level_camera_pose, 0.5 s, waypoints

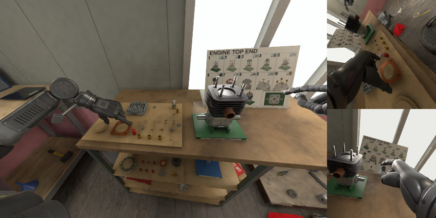R 360 231 233, -32 82 47, 30 -38 87, 0, tips 33 78 94, 29 110 121, 5 40 64, -10 38 59, -22 37 55. L -232 349 342, 3 97 24, -99 0 14, 69, tips 15 10 124, 15 -104 124, 6 -43 74, -10 -40 66, -22 -39 59. Base. Head 25 30. Camera 410, -5 64 77, 100 8 0
R590558308468582547530462587000t500500500i500500500m500500500r500500500l500500500 L442587336503597524401500514069t500500500i500500500m500500500r500500500l500500500 B500500500 E500500

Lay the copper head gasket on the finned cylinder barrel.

Rt500501500r500499500 L443596336503597524401500514069l500500499
